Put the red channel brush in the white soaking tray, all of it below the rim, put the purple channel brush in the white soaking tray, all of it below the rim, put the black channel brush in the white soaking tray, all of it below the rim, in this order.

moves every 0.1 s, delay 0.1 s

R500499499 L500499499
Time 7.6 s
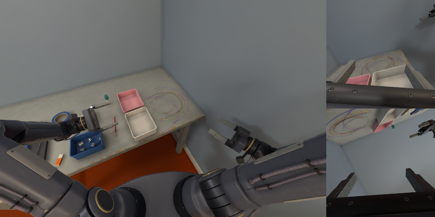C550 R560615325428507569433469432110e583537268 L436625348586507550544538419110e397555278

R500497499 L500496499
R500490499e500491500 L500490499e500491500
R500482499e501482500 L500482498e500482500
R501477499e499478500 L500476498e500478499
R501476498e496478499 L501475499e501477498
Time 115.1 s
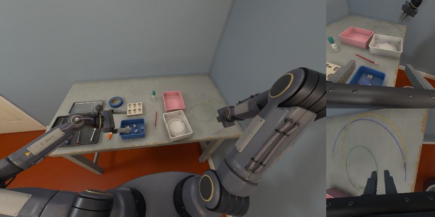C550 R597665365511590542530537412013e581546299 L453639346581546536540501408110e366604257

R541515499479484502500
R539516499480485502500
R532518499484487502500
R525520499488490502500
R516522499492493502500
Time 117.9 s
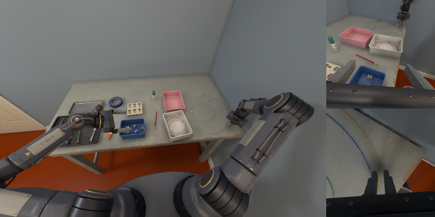C550 R623690365500600500563500422013e603576313 L453639345581546536540501408110e366604257

R500503499
R500502499
R500502499
R500501499
R500501499
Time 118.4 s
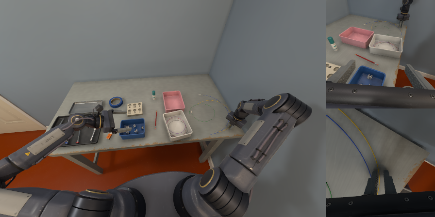C550 R623692365500600500563500422013e603577314 L453639345581546536540501408110e366604257

R500502499
R500502499
R500499499
hold
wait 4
R500499499500500500487
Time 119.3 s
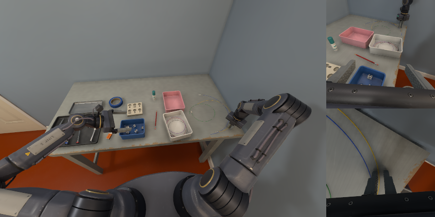C550 R623692365500600500563500422013e603577314 L453639345581546536540501408110e366604257

hold
hold
hold
hold
hold
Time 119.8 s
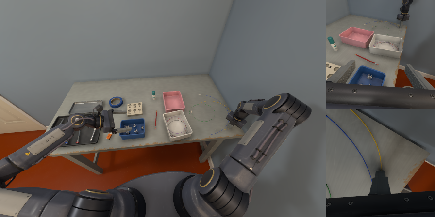C550 R623692365500600500563500422000e603577314 L453639345581546536540501408110e366604257

hold
hold
hold
R500497499
R499494499
R496490499
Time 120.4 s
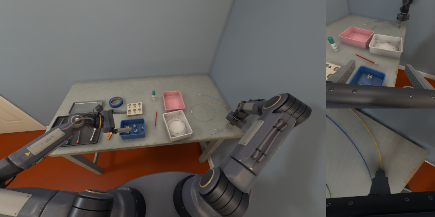C550 R623692365500600500563500422000e603577314 L453639345581546536540501408110e366604257

R493489499500502500500
R487490499500504500500
R480492499500506500500
R475495500500508500500
R471498500500509500500
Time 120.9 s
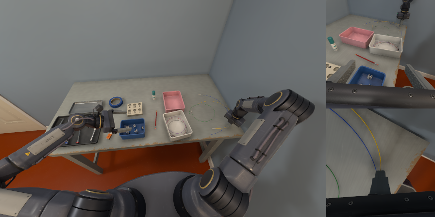C550 R617687365500600500559500419000e599572314 L453639345581546536540501408110e366604257

R469498499500510500500
R469499499500510500500
R468500499500510500500
R470500499500509500500
R473502499500508500500
